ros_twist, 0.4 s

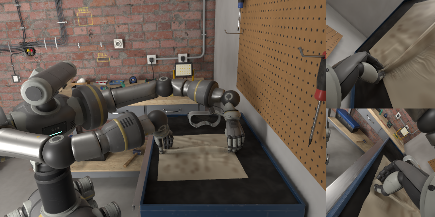R 506 313 12, 3 7 -100, -68 73 3, 15, tips 13 26 103, 17 52 104, 3 55 105, -10 51 103, -24 52 92. L 698 499 12, 1 -2 -100, -70 72 -2, 0, tips 14 -38 101, 18 -49 105, 3 -46 104, -11 -43 102, -23 -44 92. Camera 1143 -222 508, -71 61 -36, 67 74 -5

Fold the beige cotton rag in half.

right_twist: {linear: {x: 0.002, y: -0.003, z: 0.052}, angular: {x: 0.00, y: 0.00, z: 0.00}}
right_gripper: {position: 0.028}
right_thumb: {thumb_x: -0.001, thumb_y: -0.020, thumb_z: 0.003}
right_index: {index_x: 0.000, index_y: 0.022, index_z: 0.002}
right_middle: {middle_x: 0.000, middle_y: 0.020, middle_z: -0.001}
right_ring: {ring_x: 0.000, ring_y: 0.028, ring_z: 0.000}
right_little: {little_x: 0.001, little_y: 0.020, little_z: 0.000}
left_twist: {linear: {x: 0.000, y: 0.000, z: 0.000}, angular: {x: 0.00, y: 0.00, z: 0.00}}
left_gripper: {position: 0.000}
left_thumb: {thumb_x: 0.000, thumb_y: 0.000, thumb_z: 0.000}
left_index: {index_x: 0.000, index_y: 0.000, index_z: 0.000}
left_middle: {middle_x: 0.000, middle_y: 0.000, middle_z: 0.000}
left_ring: {ring_x: 0.000, ring_y: 0.000, ring_z: 0.000}
left_little: {little_x: 0.000, little_y: 0.000, little_z: 0.000}
